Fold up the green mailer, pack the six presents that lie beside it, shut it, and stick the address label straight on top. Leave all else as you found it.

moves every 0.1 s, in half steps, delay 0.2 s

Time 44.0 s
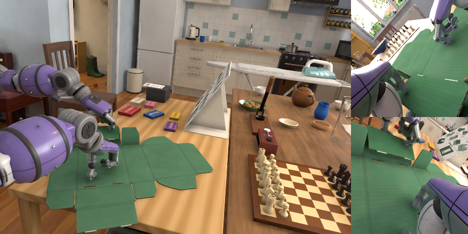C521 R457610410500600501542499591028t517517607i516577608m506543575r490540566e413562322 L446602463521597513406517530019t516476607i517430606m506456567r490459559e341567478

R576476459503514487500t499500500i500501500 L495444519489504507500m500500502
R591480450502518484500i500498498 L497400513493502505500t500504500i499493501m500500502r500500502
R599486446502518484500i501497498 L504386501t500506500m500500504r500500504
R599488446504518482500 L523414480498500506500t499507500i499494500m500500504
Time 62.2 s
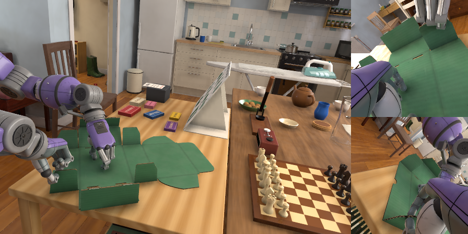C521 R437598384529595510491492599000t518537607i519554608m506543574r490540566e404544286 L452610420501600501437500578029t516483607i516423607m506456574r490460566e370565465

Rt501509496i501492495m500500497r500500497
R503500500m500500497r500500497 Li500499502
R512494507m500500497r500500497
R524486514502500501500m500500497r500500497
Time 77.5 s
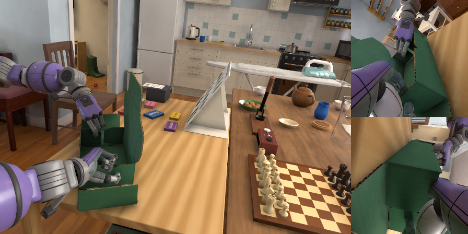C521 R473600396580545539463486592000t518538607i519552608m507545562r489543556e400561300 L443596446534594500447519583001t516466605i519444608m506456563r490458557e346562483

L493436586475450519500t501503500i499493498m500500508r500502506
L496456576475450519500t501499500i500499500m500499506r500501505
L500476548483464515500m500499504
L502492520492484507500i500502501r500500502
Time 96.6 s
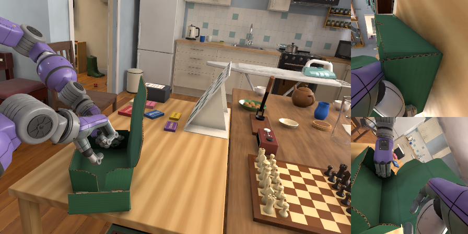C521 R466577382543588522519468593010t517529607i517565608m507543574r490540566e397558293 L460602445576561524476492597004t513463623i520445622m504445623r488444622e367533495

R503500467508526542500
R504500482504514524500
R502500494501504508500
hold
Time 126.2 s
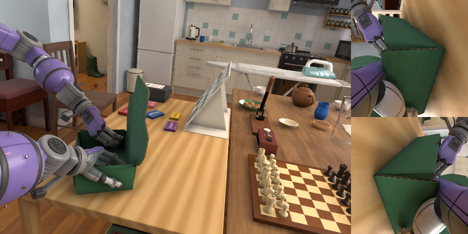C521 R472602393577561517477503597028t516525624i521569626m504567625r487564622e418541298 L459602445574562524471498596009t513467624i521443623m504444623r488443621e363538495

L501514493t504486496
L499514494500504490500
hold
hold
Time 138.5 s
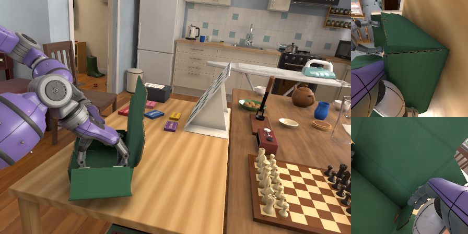C521 R463588387500600499593500536073t515503624i521591625m504591625r488591622e401571323 L460601444577560524472498596013t514468625i521439626m504441626r487443622e361540495

R498508499t500504500i500495500m500495500r500496500 Li500499500
R497510500t500501500i500501500m500499500r500496500 Lt500499499m500501499
R497512500t500506500i500497500m500498500
R498514499t501514500i500493500m500495500
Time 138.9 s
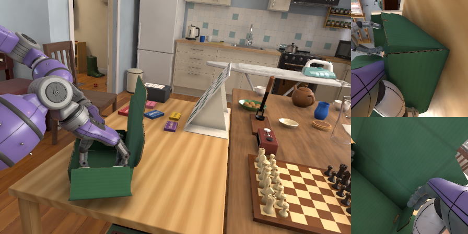C521 R463589387501600500593500537063t515508624i521585625m504588625r488587622e400571322 L460601444577560524472498596014t514468625i521438625m504440626r488443622e361540495

R498516499t502522498i500488499m500493500
Rt501518498m500493500
Rt500492500i500505500m500498501r500499500
Rt499483501i500509500m500500501r499500500
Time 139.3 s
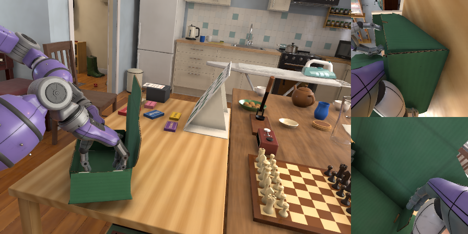C521 R463589387500600499593500537047t515519624i521578625m504585625r488584622e400571322 L460601444577560524472498596014t514468624i521438625m504440625r488443622e361540495

Ri500508500 Lt500498500
Ri500503500m500501501r500501500 Lm500502500
R500500500500500500500m500501502
Lm500502499
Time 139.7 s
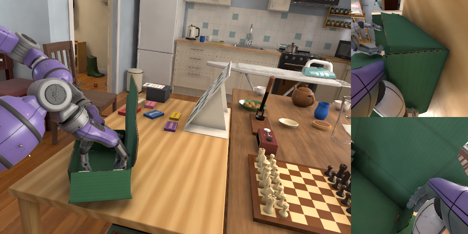C521 R463589387501600500593499537056t515512624i521583625m504584624r487584622e400572322 L460601444577560524472498596015t514468624i521437625m504440625r488443622e361540495

Li500501500
hold
hold
R500508500
R500512500t500504500i500497500m500497500r500498500 Lm500501500
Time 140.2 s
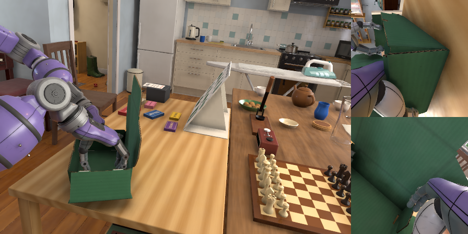C521 R463589387502600500593498537059t515510624i521584625m504585626r488585622e400571322 L460601444577560524472498596014t514468624i521438626m504440625r488443622e361540495

R500516500t500506500m500499499r500496500 Lt501499500i501500500
Rt501517499i500491500m500496500
R497514500t502527495i500485498m500493499
R497514500t500496500i500500501m500498501 Li499500500
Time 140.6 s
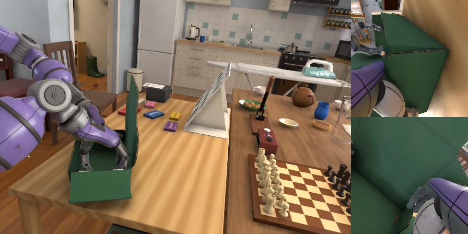C521 R464590387503600500593497537052t515515624i521581625m504582624r488582622e400572322 L459601444577560524472498596015t514468624i521437626m504440626r488443622e361540495

R497514500i500506501m500499502
hold
hold
hold
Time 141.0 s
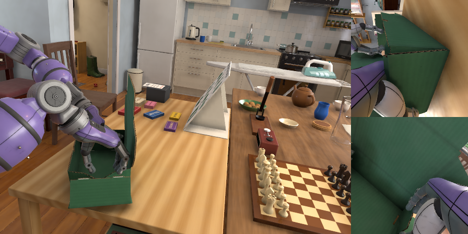C521 R464590387503600500593497537046t515517624i521579626m504579624r488581622e399572322 L459601444577560524472498596015t514468625i521437626m504440626r488443622e361540495

Rm500502503
hold
hold
Rm500504502
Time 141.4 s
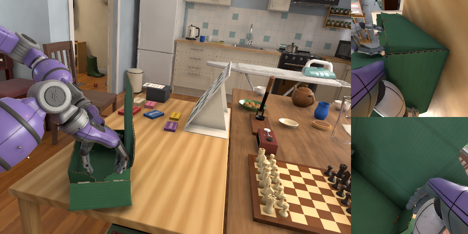C521 R464590387503600500593497537050t515514624i521580626m504578625r488581622e399572322 L459601444577560524472498596015t514468625i521437626m504440626r488443622e361540495

hold
Rm500505502
R497510500497502513500t500498501i500502500m500508502r500502500
R499506502493504525500t500499500i500500499m500507502r500500499
R499504502492506527500t500496500i500504500m500511502r500504500
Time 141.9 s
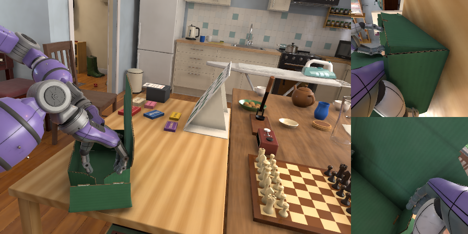C521 R464590387503600500593497537050t515514624i521580626m504578625r488581622e399572322 L459601444577560524472498596015t514468625i521437626m504440626r488443622e361540495

R496504502493508522500t500499500i500501500m500508502r500501500
R494508501496508515500t500495500i500506500m500514501r500505500
R493510499499508507500t500499500i500501500m500509501r500500499
R492510501499508504500t500495500i500505500m500515501r500505500
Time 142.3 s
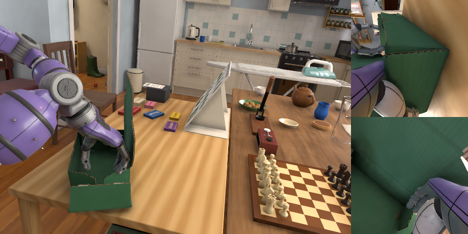C521 R463589388490599496594511533056t515511624i521583626m504582625r488584622e404570327 L459601444577560524472498596015t514468625i521437626m504440626r488443622e361540495

R492510501498508503500t500499500i500501500m500510501r500501500
R493510502499508502500t500494500i500506500m500515501r500506500
R493512502500508503500t500499500i500501500m500511501r500501500
R492512501500508503500t500494500i500506500m500516500r500506500
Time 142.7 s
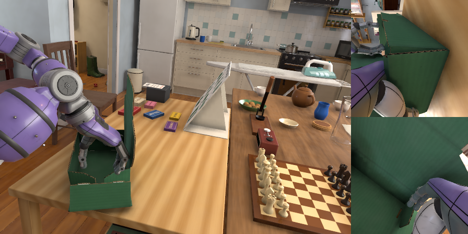C521 R462588388488599497595512527065t515507624i521587625m504588625r488587622e404570328 L459601444577560524472498596015t514468625i521437626m504440626r488443622e361540495

R492512501500508503500t500499500i500501500m500512501r500501500
R493512502499508502500t500494500i500506500m500517500r500506500
R494512501t500498500i500501500m499513501r500502500
R494512501499504504500t500493500i500506500m499518499r500507500
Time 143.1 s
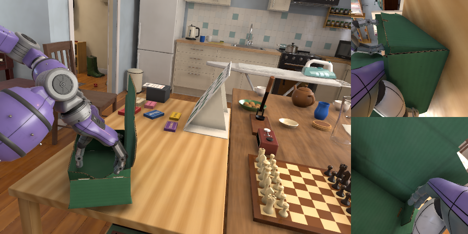C521 R460588388489599498597511522075t515503624i521592626m504594625r487592622e402571329 L459601444577560524472498596015t514468625i521437626m504440626r488443622e361540495

R494514498499502504500t500498500i500502500m500513500r500502500
R493514499t500494500i500506500m500517499r500506500
R493516499499500504500t500497500i500503500m501512499r500502500
R493516499t500494499i500506499m501515498r500506500
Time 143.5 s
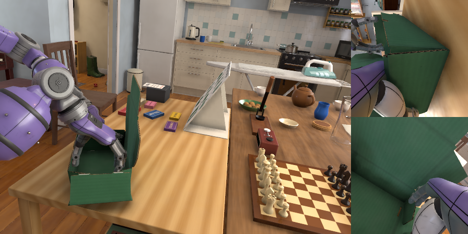C521 R459588388491600498598509518087t515497624i521597626m503602625r487597622e402572329 L459601444577560524472498596015t514468625i521437626m504440626r488443622e361540495

R494518498t500497500i500502500m501509500r500503500
R494516498499498504500t500495499i500505499m501509500r500506500
R493516499m502505500
Rm502501500
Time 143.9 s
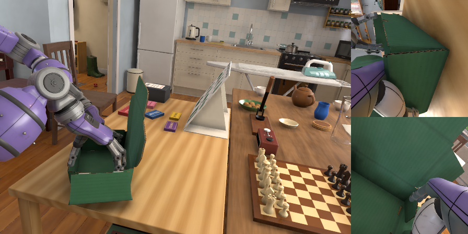C521 R458588388493600499598508518096t515491624i521603625m503614623r487603622e400572328 L459601444577560524472498596015t514468625i521437626m504440626r488443622e361540495

R496514502499500504500m502496502
R494516501502500497500m502493503
R494520498503500490500m502490504
R496518499502498491500m501488504
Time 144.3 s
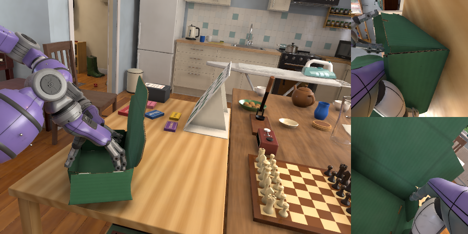C521 R457589388494600498598506518096t515488623i521604625m503620622r487607622e399573328 L459601444577560524472498596015t514468625i521437626m504440626r488443622e361540495

R497514500500498497500i499500500m500485503r500499500
R498516499500500500500t501506502i500497501m499488502r500498500
R500516500t501514504i500493502m499488502r500497500
Rt501525505i500488503m499489501
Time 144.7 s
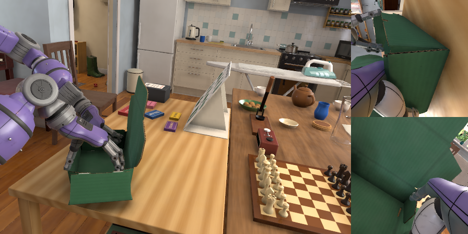C521 R457589388503600501598497519096t514486622i521604625m505614624r487607622e396574325 L459601444577560524472498596015t515468625i521437626m504440626r488443622e361540495

R501516498t501534505i499484503m499487501
Rt502529505i499490502
Rt502522503i500499500
Rt501493498i501516496m500506499
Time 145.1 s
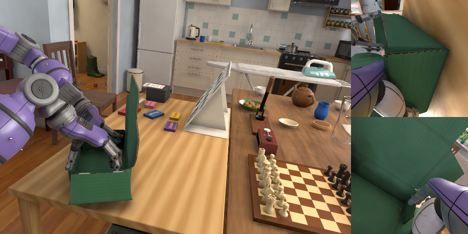C521 R457589388501600501598499519089t514492624i521591628m504602625r487604622e396574325 L459601444577560524472498596015t515468625i521437626m504440626r488443622e361540495

Rt501489497m500507499
Rt502490497
Ri500507498m501508500
Rt501501500m501509500
